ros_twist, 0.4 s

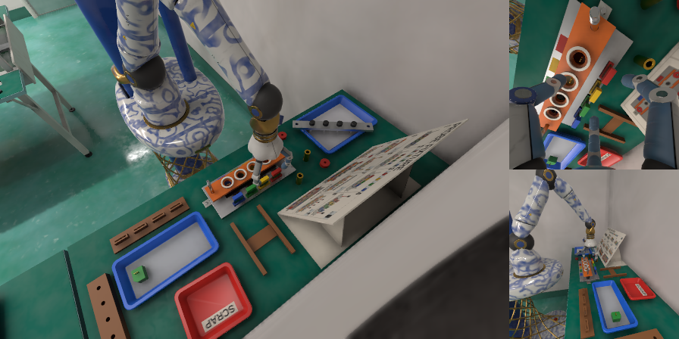R 439 152 92, -1 0 -100, 100 0 -1, 92, tips 0 -54 147, 47 27 147, -47 27 147. Base. Camera 746 -61 678, -46 26 -85, 56 82 -5

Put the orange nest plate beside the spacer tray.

twist: {linear: {x: -0.055, y: -0.072, z: -0.010}, angular: {x: 0.00, y: 0.00, z: 0.00}}
gripper: {position: 0.093}
thumb: {thumb_x: 0.000, thumb_y: 0.000, thumb_z: 0.000}
index: {index_x: 0.000, index_y: 0.000, index_z: 0.000}
middle: {middle_x: 0.000, middle_y: 0.000, middle_z: 0.000}
cmd_vel: {linear: {x: 0.000, y: 0.000}, angular: {z: 0.000}}
